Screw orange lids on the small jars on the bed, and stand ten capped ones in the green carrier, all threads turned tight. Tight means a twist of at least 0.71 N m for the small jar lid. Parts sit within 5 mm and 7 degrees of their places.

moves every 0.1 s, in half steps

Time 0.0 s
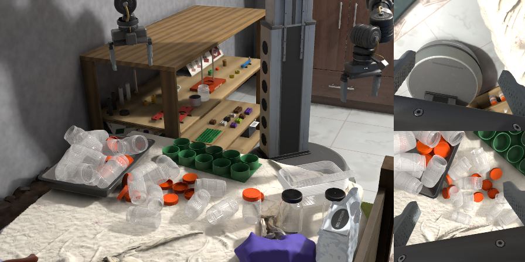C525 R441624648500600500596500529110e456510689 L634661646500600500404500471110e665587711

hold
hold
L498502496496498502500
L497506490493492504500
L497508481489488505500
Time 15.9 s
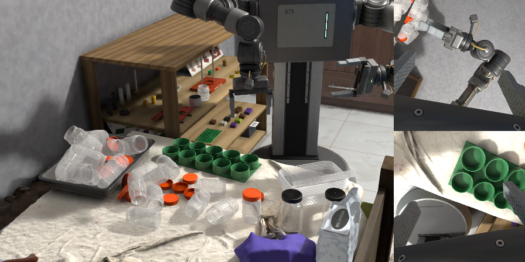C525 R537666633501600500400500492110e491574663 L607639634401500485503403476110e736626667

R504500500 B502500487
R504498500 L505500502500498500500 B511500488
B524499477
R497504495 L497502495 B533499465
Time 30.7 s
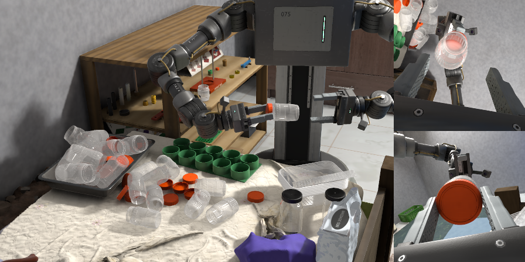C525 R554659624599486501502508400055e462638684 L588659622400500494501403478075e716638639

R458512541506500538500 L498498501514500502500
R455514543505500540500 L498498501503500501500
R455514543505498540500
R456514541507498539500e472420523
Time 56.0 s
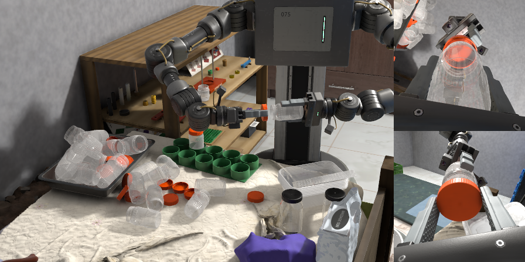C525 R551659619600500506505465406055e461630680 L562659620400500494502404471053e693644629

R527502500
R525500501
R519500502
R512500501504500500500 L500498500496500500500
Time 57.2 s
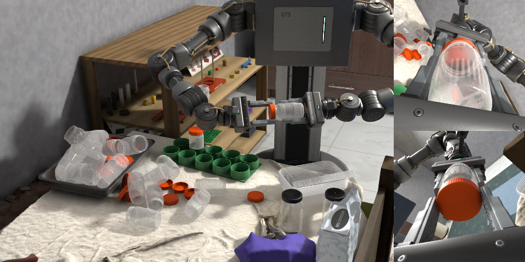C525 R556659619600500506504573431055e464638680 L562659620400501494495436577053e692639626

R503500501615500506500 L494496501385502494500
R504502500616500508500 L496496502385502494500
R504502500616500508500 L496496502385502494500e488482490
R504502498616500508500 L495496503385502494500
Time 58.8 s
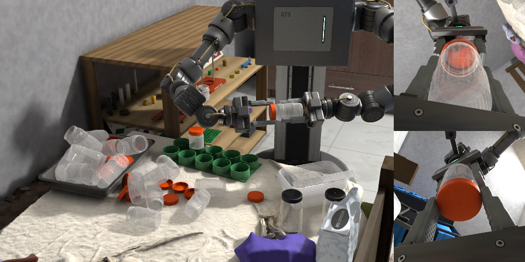C525 R557659620600500507496417555055e476655679 L562659620400500493506550414053e684625619

R503498496593502506500 L497500504405502495500
R501498497574502505500 L497500504426502495500
R501498497555502503500e501502502 L497500504445500497500
R501500497541502501500 L496500502458500497500
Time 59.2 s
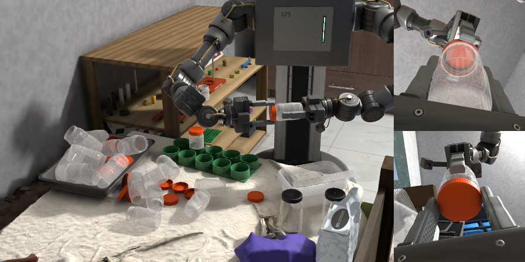C525 R557659620600500507500400504055e477655678 L562659620400500494506497400053e684625619

R502500499525502501500e495498503
R502500499 L497500504484502499490
L496500502488502499490
L496500502491500500490
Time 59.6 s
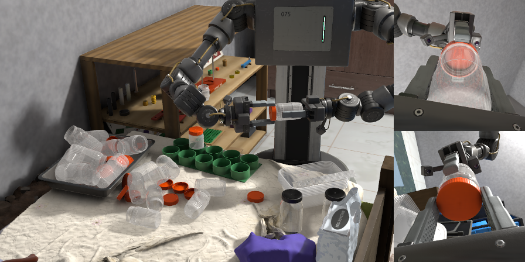C525 R557659620600500506500400497054e476655679 L562659620400500494506489401054e683625619

L496498502493500499500
hold
hold
hold
L498498501494502501522
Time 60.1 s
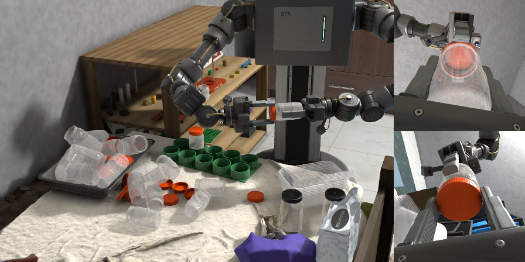C525 R557659620600500506500400496054e476655679 L562659620400500493507489401054e683625619

hold
hold
L498500501495500498500
hold
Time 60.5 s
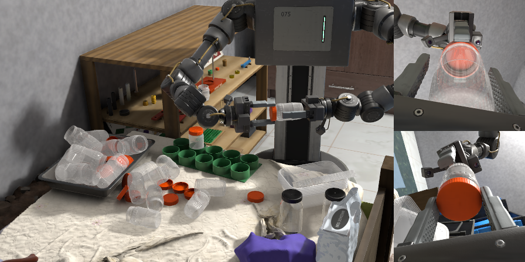C525 R557659619600500506500400493054e476655679 L561659620400500494506487401076e683625619

hold
R500500500486500498500 L507498501
R500500500459500499500 L519498502
R500498500431500497500 L540500504
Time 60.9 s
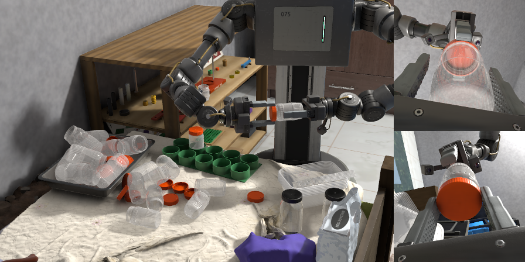C525 R557659619600500506499400506054e476654679 L563659620400500494506486401076e685624619

R500498500405500495500 L565500505e571510524
R501500502392500495500 L585498504e594508535
R501500502387500495500 L594500504
R500498500396500495500 L583498505
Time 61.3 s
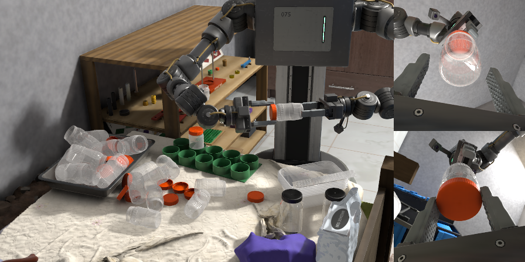C525 R557659619600500506496430572054e472651680 L579659621400500494506486401076e702625625

R498498501417500495500 L561500505e562500533
R496502502443500498500 L535500502514500502500e545508526
R494504505472500503500 L516500501539500502500
R487506514491500513500 L504498500567500504500
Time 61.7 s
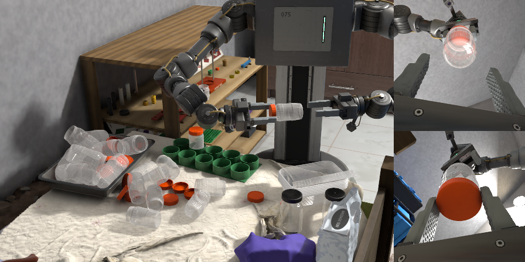C525 R557659620600502506495467594054e470648680 L588658622400500494506498400076e711625631

R477508525498500523500 L498500501592500505500
R470510533499500530500 L498500501605500507500e502508504
R465514538499500534500 L500500500609500507500
R462516540499500538500 L500500500609500507500
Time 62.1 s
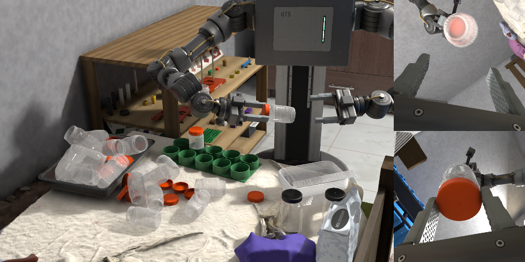C525 R551661626598521505502468595054e463642685 L588658622400500494505564424076e712627632

R460516541498500539500 L500500500608500505500e502506504
R458514541498498539500 L500500500608500505500
R457516542498498539500 L500498500611500506500e504504503
R458516541498500539500 L502500499609498507500
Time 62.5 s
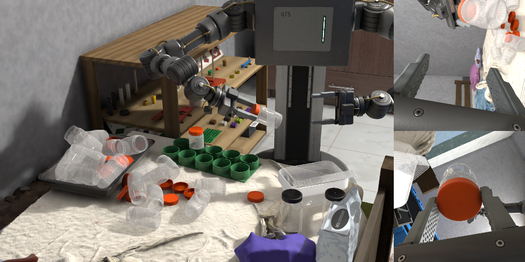C525 R542665635588548505510472595054e456633689 L588658622400500494501600491076e713629633

R458514541498500539500 L500500500611500506500
R457512542498498539500 L501500502610500504500e502502504
R456514541499498541500e484452508 L500498500608500505500
R456514541500500540500e484444508 L500500500608500505500
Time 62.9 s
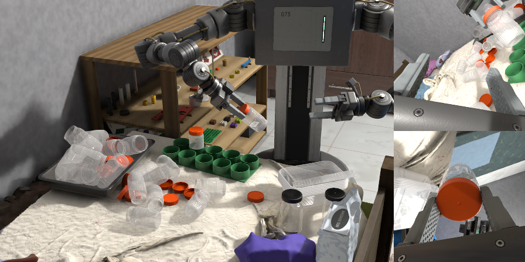C525 R533668643570571504517478596054e452624693 L588658622400500494496576564076e714630634

R456512541499500538500e484438508 L500502500611500506500
R454510542498500539500e487434505 L500500500611500506500
R454512542498500539500e491438505 L500498500609498507500
R454510542498500539500e495440498 L500498500609500507500
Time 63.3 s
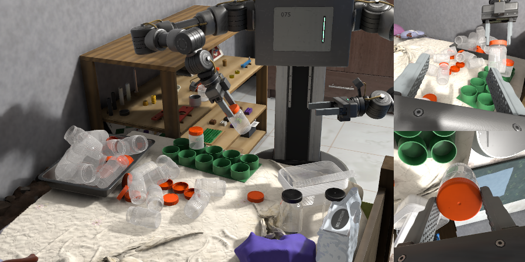C525 R524671652548588502523485596054e449612694 L588658622400500494494507600076e714632635

R454510542499498538500e499440494 L501500502608500505500
R454510542500498540500e506440486 L500502500608500505500
R454508542499500541500e507440483 L500500500611500506500
R456506538499500537500e513444482 L500500500609500507500
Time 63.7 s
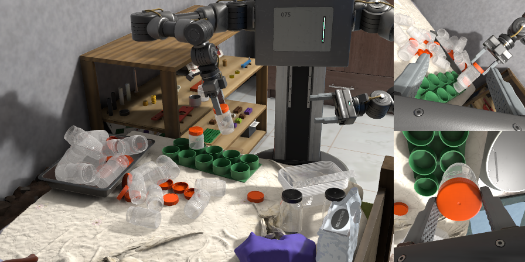C525 R514673660521598501526493596054e449599693 L588659622400500494495435576076e715633636

R460506536498500532500e517454480 L500500500609500507500
R467506528500500527500e516464478 L500500500601500505500
R480502517500500518500e513472482 L502498499583500505500
R488500508499500512500e509484487 L500500500555500503500
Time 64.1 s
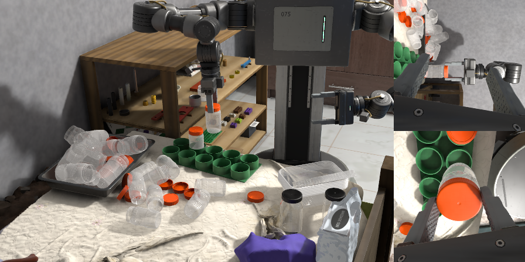C525 R507674666502600500527499596054e452591689 L588658622400500494499401514076e715634637

R496500505e504494494 L500500500525500501500
Re499500498
hold
hold
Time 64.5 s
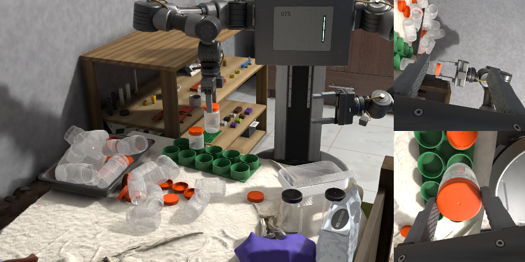C525 R506674667500600500527500596054e453591688 L588658622400501494499400503076e715634637

R502506499e500496500 L500500500517500503500
R502518499501500497500e502500499 L500500500535500502500
R502536499e502504495 L500500500541500501500
R502552499e504510487 L500498500537500501500
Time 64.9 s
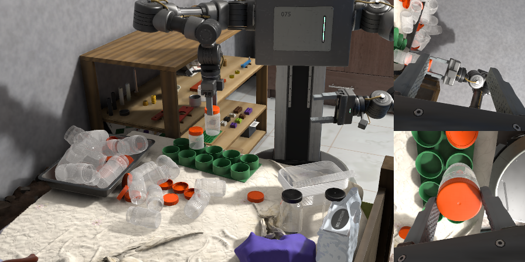C525 R507678666501600500527499596054e453591687 L588658622400500494501401484076e715635637

R503572501499500498500e505532484 L500502500523500502500
R502582499e502550486 L500500500510500502500
R500582500499500498500
R500570500 L500498500
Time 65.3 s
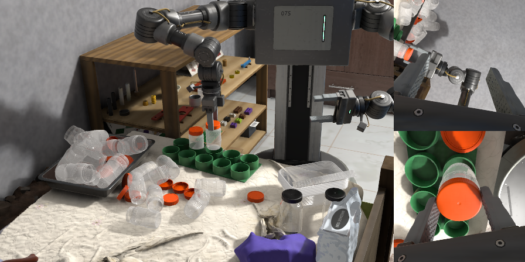C525 R507694666502600500527499596054e454600684 L588658622400500494502404473076e715635637

R501554502
R501536502
R500520500
R500510500500500500510
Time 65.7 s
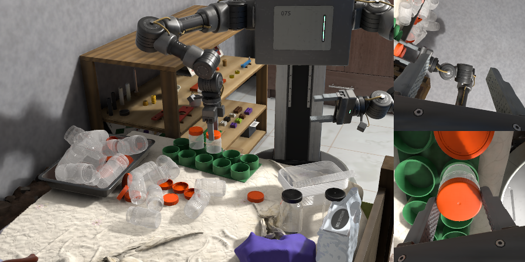C525 R507702667502600500527499596054e454606684 L588658622400500494501404473076e715635637

R500506500
hold
hold
hold
hold
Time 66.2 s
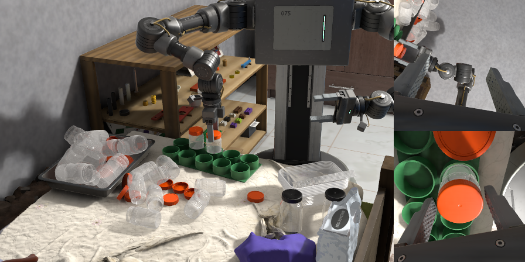C525 R507703667502600500527499596064e454607684 L588658622400500494502404473076e715635637

hold
R500488500
R498476496500500500503
R493466486500504500500
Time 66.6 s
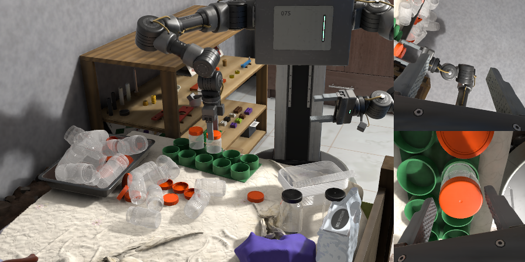C525 R507700666502600500527499596064e454605684 L588658622400500494502404473076e715635637

R483464471500508500500
R471472447500516500500
R459484429500520500500e499480503
R451498413500526500500e505488493
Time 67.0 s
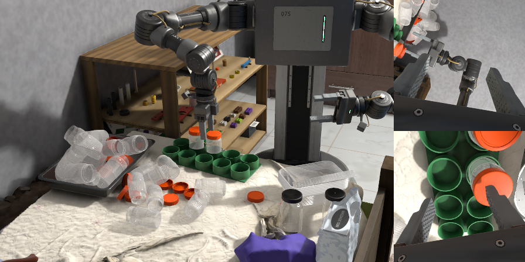C525 R500695654502600500538499592067e454600685 L588659622400500494501404473076e716635637

R446508407501528502500e514498479 L500500500
R443514401501528502500e520504469
R443516401499528503500
R443516401498528501500
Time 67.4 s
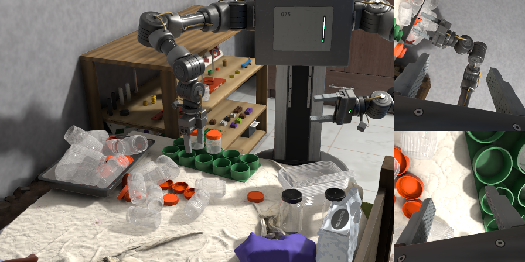C525 R488697634501600501556499583067e457601680 L588658622400500494501404473076e716635637

R446516402498530501500
R449524409499530503500
R456534422499528503500
R466544443499524503500
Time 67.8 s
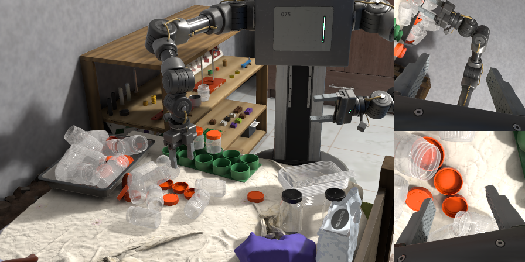C525 R478703616501600500572499569067e465605670 L588659622400500494501404473076e716635637

R479550464498522501500
R489546483498516501500
R495534496498510501500
R500518500
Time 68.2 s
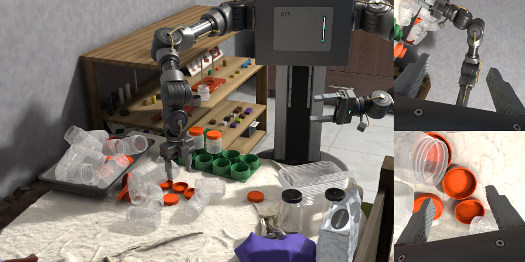C525 R476711613501600500579500561067e469612666 L588658622400500494501404473076e716635637

R502506499501502502500
hold
R501502502500500500500
hold
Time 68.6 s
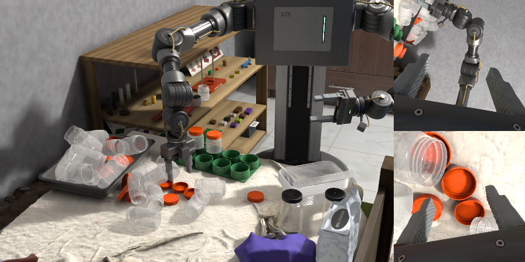C525 R477712613500600500579500561067e470613666 L588658622400500494502404473076e716635637

R498500501
R500500500
R500508500
R500518500
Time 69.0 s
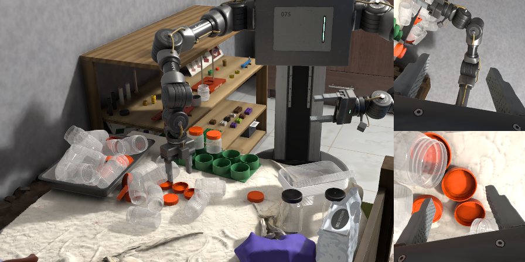C525 R476713613500600500579500561067e470613666 L588658622400500494502404473076e716635637

R500534500e510516493
R500544500
R501546502
R499542503
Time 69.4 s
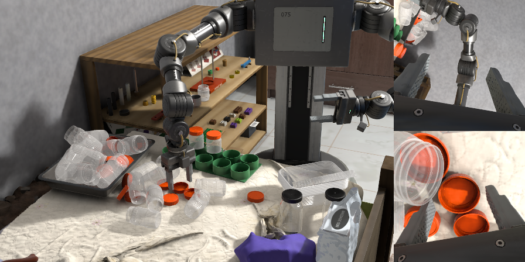C525 R476722613500600500579500561067e472618665 L588658622400500494502404473076e716635637

R500530500
R500518500
R500506500
hold
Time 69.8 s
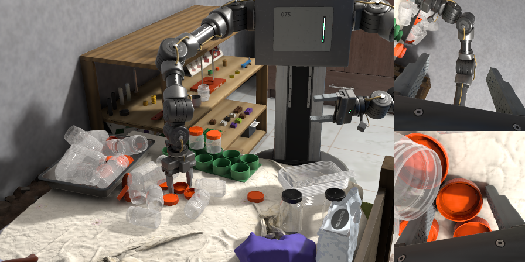C525 R476725613500600500579500561067e473621664 L588658622400500494502404473076e716635637

hold
R500500500500500500460
R500500500500500500460
R500500500500500500460
R500500500500500500460
